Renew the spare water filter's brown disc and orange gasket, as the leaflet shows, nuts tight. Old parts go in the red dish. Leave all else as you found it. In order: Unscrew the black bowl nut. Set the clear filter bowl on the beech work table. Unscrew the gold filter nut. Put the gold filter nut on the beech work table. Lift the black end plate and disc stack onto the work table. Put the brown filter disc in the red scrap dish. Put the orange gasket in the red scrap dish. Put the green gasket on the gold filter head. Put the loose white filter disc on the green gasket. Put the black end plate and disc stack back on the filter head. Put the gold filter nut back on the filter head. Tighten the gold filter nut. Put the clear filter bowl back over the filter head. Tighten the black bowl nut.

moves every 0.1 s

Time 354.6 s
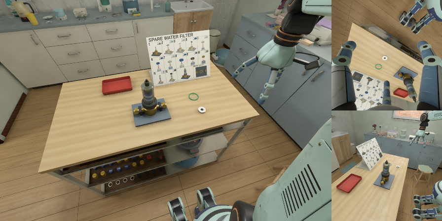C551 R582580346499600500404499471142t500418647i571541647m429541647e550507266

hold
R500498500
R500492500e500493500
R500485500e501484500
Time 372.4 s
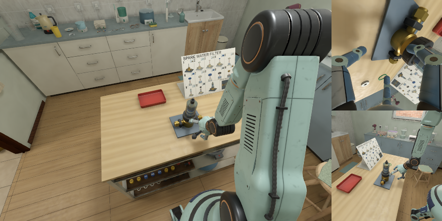C551 R551666357493584554491445583101t500441647i550527646m449530647e551528312

R453499486498501500500i495503501
R436499490i502503500
R443500499501500500500i505503500
R465500509
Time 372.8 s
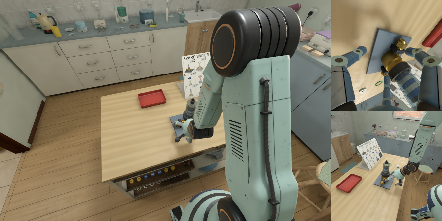C551 R529666354494584554491446584100t500441647i548529647m449530647e535527310

R495500512501500501500
R517500514502499501500
R524501520502499500500m498506500
R520501527503499500500m497511500
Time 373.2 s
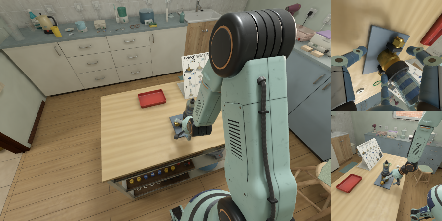C551 R532666359495583555492444583100t500441647i550530647m448521646e537528311

R510502531506499501500m499512500
R504502531507499501500m503511500
R511501521m507509501
R522499508m508505501
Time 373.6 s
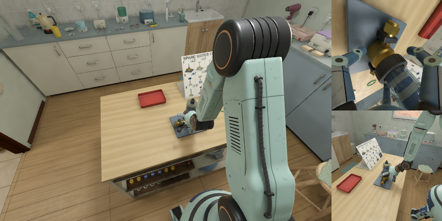C551 R536667370494579561492439579105t500441647i550530647m446533646e541532315

R520499490498499500500m504499501
R512498477495499499500m501495500
R514498473495500499500i495498500
R521498477496501500500i493497500
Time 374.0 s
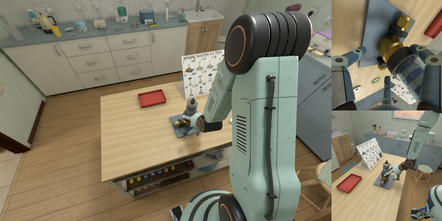C551 R543666363494582557491443581106t500441647i558531646m449531647e546529313

R529499486497501500500i491498500
R528500493498500500500i489499501
R510500491498501500500i486498501
R483500487498502499500i485502501
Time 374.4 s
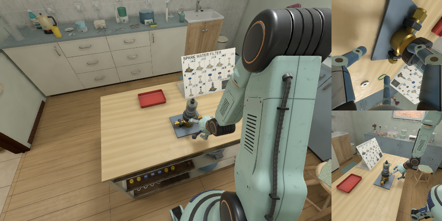C551 R551666357493584554491445583102t500441647i552527646m449530647e551527311

R453500487498501499500i493502500
R437500490i501502500
R444500499501500500500i505501500
R465500509502500501500
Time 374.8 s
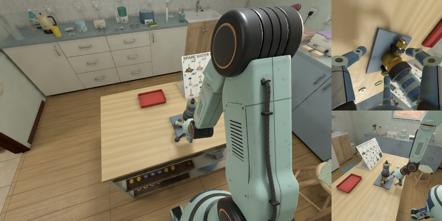C551 R529666354495584554491446584100t500441647i548529646m449530647e535527309

R495500512
R518500514501500501500
R525501520502500501500m497507501
R520501527504499501500m494509501
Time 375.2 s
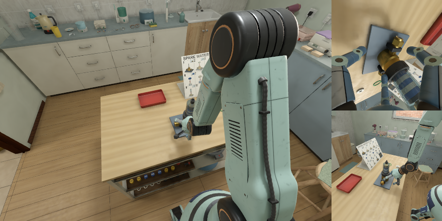C551 R532666359494583555492444583099t500441647i550529646m449521646e537528311

R510502532506498500500m499512500
R504502531506499500500i501500500m503511500
R512501521504499500500m507509500
R522499507m508505501
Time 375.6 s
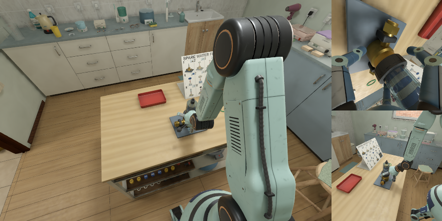C551 R536666370494579561492439579105t500441647i551529646m446534646e541531315

R520499490498499500500m504499500
R512498477495500500500m501495500
R514498473494501499500i495499501m500495500
R522499477496500499500i492498501
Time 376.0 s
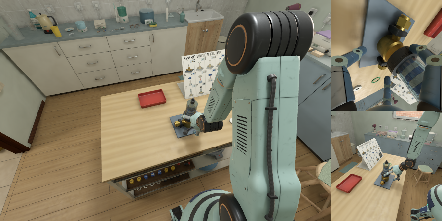C551 R543666363494582557491443582107t500441647i558531646m449531646e546528313

R528499486497500500500i491498501
R528500493i489498501
R509500491498501500500i486498501
R483500487498502500500i485502501
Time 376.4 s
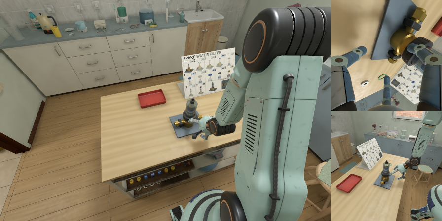C551 R551665357493584554490445583102t500441647i552527646m449530646e551527311

R454500487i494502500
R437500491i502502500
R444500500i505501500
R465500508501500500500
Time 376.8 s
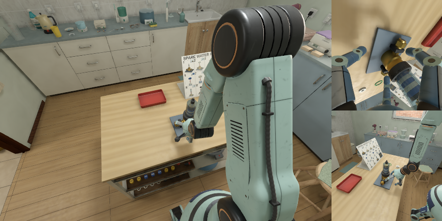C551 R529665354494584554491446584100t500441647i548529647m449530646e535526309

R495500511
R518500514502499501500
R525501520503499501500m498506501
R521501527504499501500m495508501
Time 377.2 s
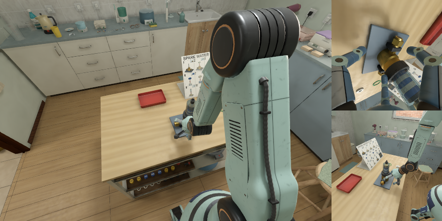C551 R532665359494583556492444582100t500441647i550529647m447522646e537527311

R514502532505499501500m499508501
R509502531506499500500m503507500
R506501519504499500500m506506500
R503500506m504502500
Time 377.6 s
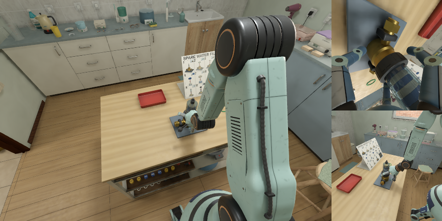C551 R536666370493579561492439578103t500441647i550529647m447531647e541531315

R501500500501500500500m502499500
Rm501497500
hold
R501500501
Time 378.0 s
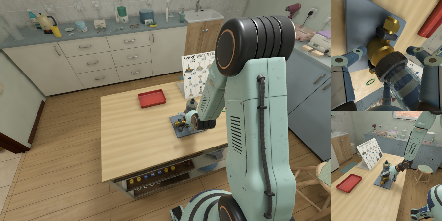C551 R536666370493578562492438578102t500441647i550529647m449530647e541531315

hold
hold
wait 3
R502495497498500500500
R504489494496501499500
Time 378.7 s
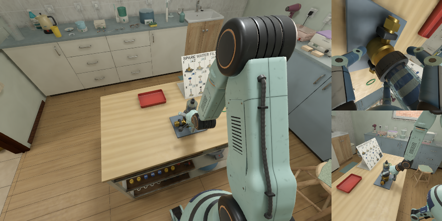C551 R537665370493579561492439579102t500441647i550529647m449530647e541530314

R503482494496501499500
R502476496496500499500
R500471502487500498500
R500468508477501496500
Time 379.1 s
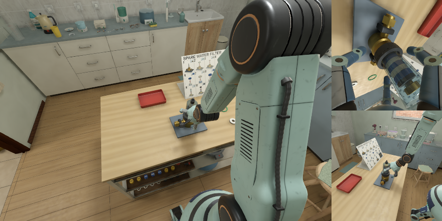C551 R538656369495585552491448585102t500441647i550529647m449530647e543521303

R498468513470500495500
R496470515467500496500
R497473514471500497500
R499477510478500499500
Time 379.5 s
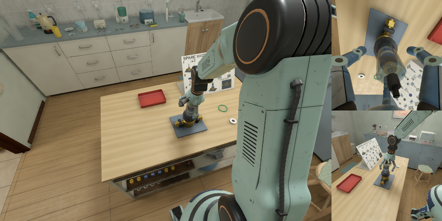C551 R537643373500599511489489599102t500441647i550529647m449530647e542521303

R499486505488500500500
R499494502495500500500
hold
hold
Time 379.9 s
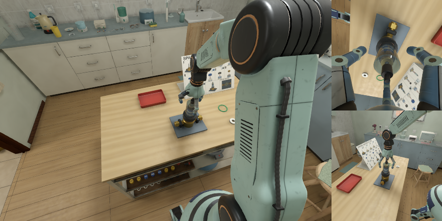C551 R536639374500600500489500599102t500441647i550529647m449530647e542523306

Rt500502500i498499500m502499500
Rt500512500i490494500m510494500
Rm510494500
Rt500509500i490494500m510494500
Rt500505500i490494500m510494500
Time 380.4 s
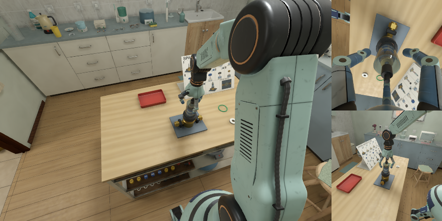C551 R536639374500600500489500599080t500452647i541524647m458524647e542523306

Rt500509500i490494500m510494500
Rt500511500i490494500m510494500
Rt500512500i490494500m510494500
Rt500510500i496497500m505497500
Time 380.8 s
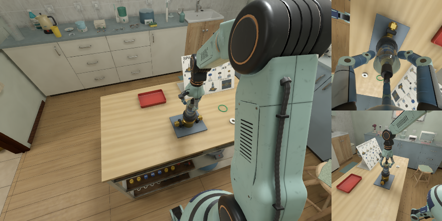C551 R536639374500600500489500599056t500463647i531517647m468518647e542523306

Rt500506500i500501500m500501500
Rt500503499i494497498m506497498
Rt500506497i488493496m512493496
Rt500510496i483490494m517489494
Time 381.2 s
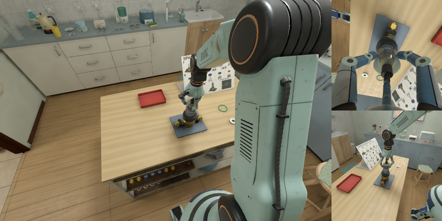C551 R536639374500600500489500599054t500466647i530517647m469518647e542523306

hold
Rt500511497m516492495
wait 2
R500491500
R500479500
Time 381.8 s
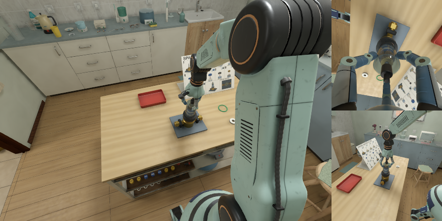C551 R536638374500600500489500599053t500466646i530517646m469517647e542522305

R500466500
R501456500
R501449500
R500447499
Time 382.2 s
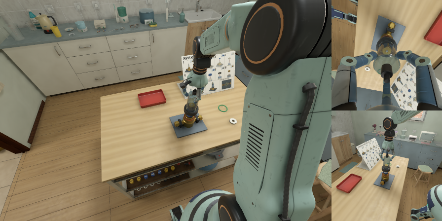C551 R536620374500600500489500599053t500466646i530517646m469517647e543517297

R500454499
R500461501
R499474506
R496488511
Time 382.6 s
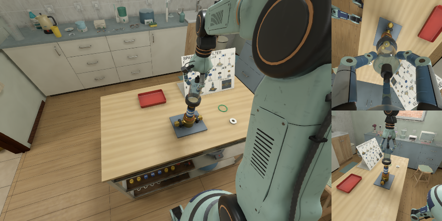C551 R536603375500600500489500599053t500466646i530517646m469517647e544515292

R493502521500499500500
R490512532i484493495
R488523538500499500500
R488530540500498500500
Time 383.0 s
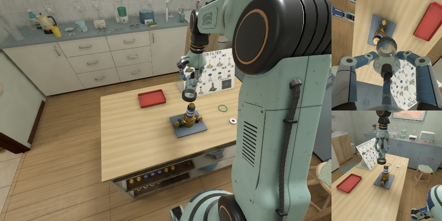C551 R532608387500600499488501599053t500466646i530517646m469517647e542522304

R489536538
R489541536501499500500
R490543532
R491547528501499500500
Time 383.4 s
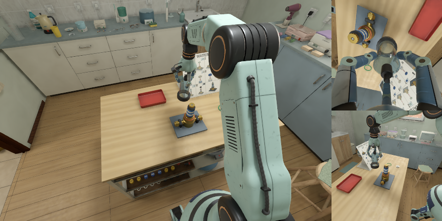C551 R528625403500600499486501599053t500466646i529517646m469517647e539537321

R493549523
R494551519
R496549513
R498545508
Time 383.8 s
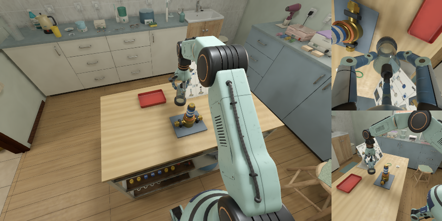C551 R525647411501600499485501599053t500466646i529517646m469517647e537553331

R499536505m517493495
R499527502
R500519500
R500514500
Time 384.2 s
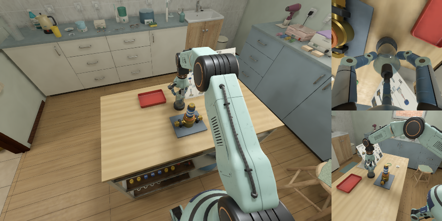C551 R525659412500600500485500599053t500466646i530517647m470518647e536560334

R500508500
hold
hold
hold
Rt500491501i506504501m494504501
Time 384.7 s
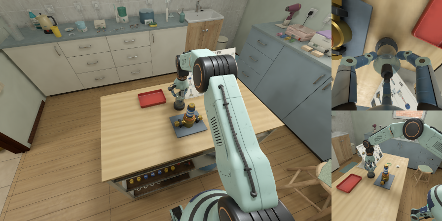C551 R525662412500600500485500599053t500466646i530517647m470518647e536561335

Rt500490501i507504501m493504501
Rt500489501i507504501m493504501
Rt500491500i506504500m494503500
R500501500t500493499i505503499m495503499
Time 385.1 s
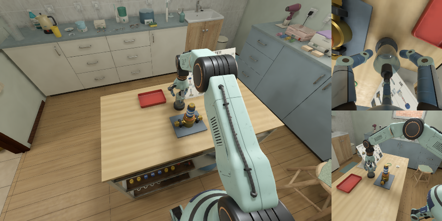C551 R525661412500600500485500599071t500455647i536521648m463522648e536560335

Rt500496499i504502499m496502499
Ri504502499m496502499
hold
Ri502501500
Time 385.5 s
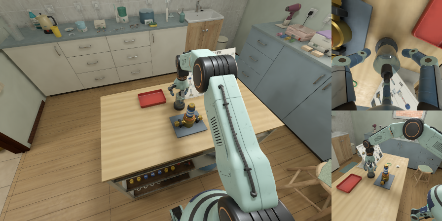C551 R525662412500600500485500599081t500451646i541524646m458524647e536561335

hold
hold
R500490500t500512500i490494500m510494500
R500480500
R500471500t500512500i490494500m510494500
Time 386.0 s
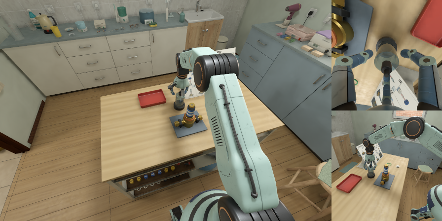C551 R525657412500600500485500599066t500459647i536521647m464521647e536558334

R501468499500501500500t500507500i494497500m507496500
R501470498500511500500t500504499i495497499m505497499
R501476496500524501500t500504500i496498500m504498500
R503478490500537501500t500502500
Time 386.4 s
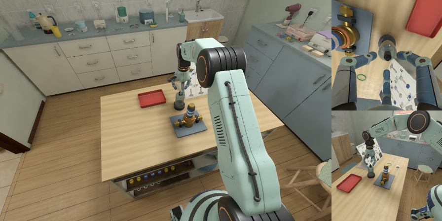C551 R525645412500600500503500600051t500466646i529517646m471517646e537552331

R506477483500547500500t500506499i493496498m507496498
R507479477500552500500t500501500i498498500m502499500
R508482473499554500500t500505499i493496498m507496498
R509485471499555501500t500499501i502501501m498501501
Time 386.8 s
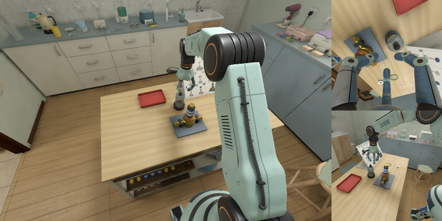C551 R528636402500600500571500571042t500470646i525514646m475515646e538540322

R509488471500554501500m498501501
R509490471500554500500
R509491470499554500500
R510494469499555500500
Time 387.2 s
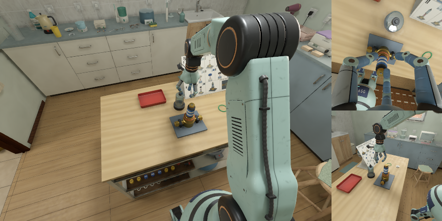C551 R532631389500600500600500497045t500470647i526515646m473515646e541528312

R510496469500554500500
R509499471500550500500
R507502475499544500500
R505505482499534500500
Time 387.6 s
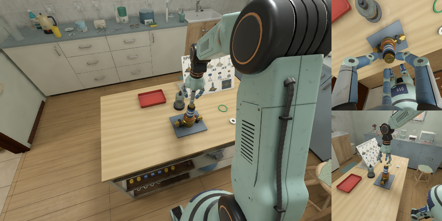C551 R536631377500600500571500430045t500469647i526515646m473515646e542521304

R503506490500523500500
R501504496500511500500
hold
hold
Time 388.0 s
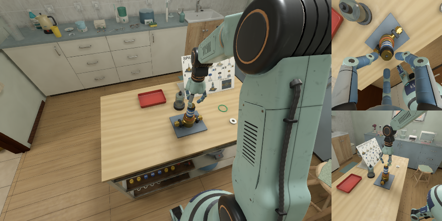C551 R536633374500600500555500416045t500469647i526515646m473515646e543521302

R500500501500500500500
hold
R500500500
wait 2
R501508501t500501500i499500500m501500500
R501516501t500504499i495497499m505497499
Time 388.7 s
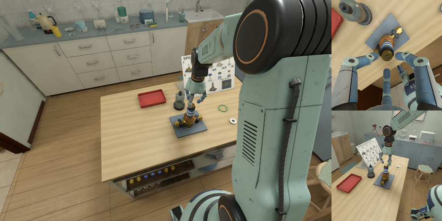C551 R537634374500600500555500416045t500470647i526515646m473515646e543521303

R501518501t500501500i499500500m501500500
R500514500t500504499i495497499m505497499
R500508499t500499501i501501501m499500501
hold
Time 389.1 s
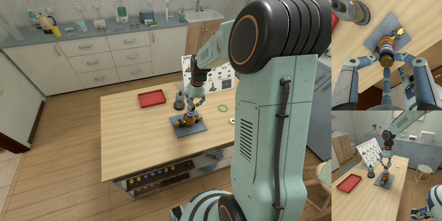C551 R537640374500600500555500416037t500473646i523513646m477513646e543523306

R500500500
Rt500499500m499501500
Rt500507500i495496500m506497500
Rt500505499i497498499m504498499
Rt500511496i487492495m513492495
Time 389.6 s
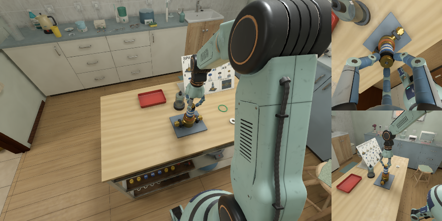C551 R537640374500600500555500416034t500476647i522512647m479513647e543523306

Rt500506500i495497500m505497500
Rt500503501
Rt500502499i496498498m505497498
Rt500512493i484491490m517490490
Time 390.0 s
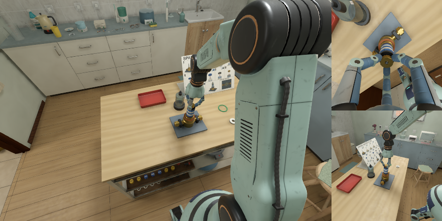C551 R537640374500600500555500416026t500479647i518510647m482511647e543523306

Rt500520488i474485482m526485481
hold
hold
Rm523485484
hold
Rm523484484
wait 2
R500499501500492500500
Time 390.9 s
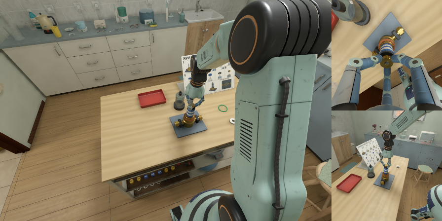C551 R537640374500600500555500416022t500481645i516510645m484510645e543523306

R500499501499485500500
R500499500499482500500
R499499500500481500500i478484484
R499499500500480500500
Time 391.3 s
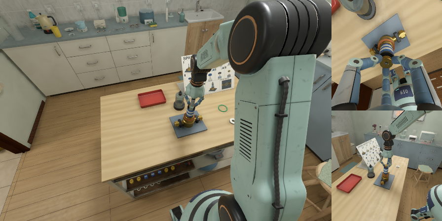C551 R537640374500600500574500433022t500481645i513513645m482507645e542523306

R499499500500479500500i481481484m526488483
R499499499500475500500i482479484m527490483
R499499499500470500500i484477485m528492483
R500499499500465500500i485475485
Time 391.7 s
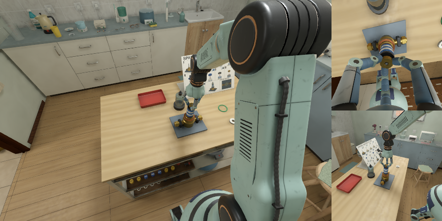C551 R537640374500600500593500464023t500480645i511515644m481505645e542523306

R500499499500460500500i485474485m529493483
R499499499500454500500
R499499501500450500500i481478484m525490485
R499499501500445499500i478480483m521487486
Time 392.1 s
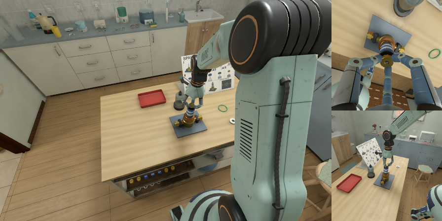C551 R537640374500600500596500530022t500480645i518509645m488511644e542523306

R498499501500443499500
R498499501499442500500i476481482m518485487
R498499500499442500500
R498500500500442500500
